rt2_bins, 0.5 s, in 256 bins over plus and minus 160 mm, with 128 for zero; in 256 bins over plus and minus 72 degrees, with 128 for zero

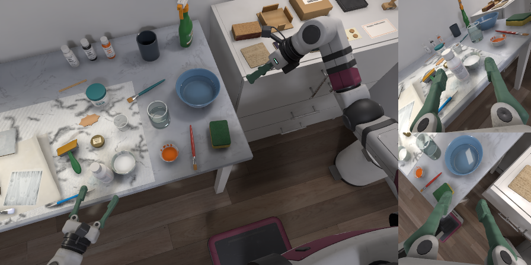R 590 -76 213, 22 45 -87, 47 -82 -31, 52. L 391 477 98, 85 -48 -22, -52 -84 -16, 80. Camera 169 231 868, 39 -11 -91, -28 -96 -1

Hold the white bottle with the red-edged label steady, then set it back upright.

0 131 153 146 124 139 121 121 139 143 110 113 131 146 51
